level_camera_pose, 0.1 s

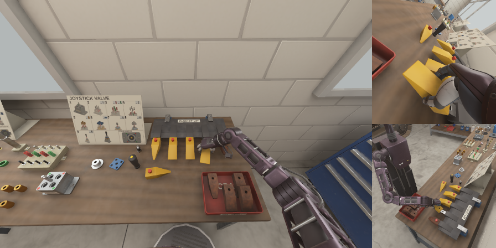R 107 586 364, 4 99 14, -98 2 17, 38, tips 15 15 105, 20 66 105, 6 65 105, -9 36 47, -18 35 43. Base. Camera 650, 0 71 70, 100 0 0
R527647341504599514402502517038t500500500i500500500m500500500r500500500l500500500 B500500500

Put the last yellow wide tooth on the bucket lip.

R527646341504599514402502517023t502542481i497476494m499477492
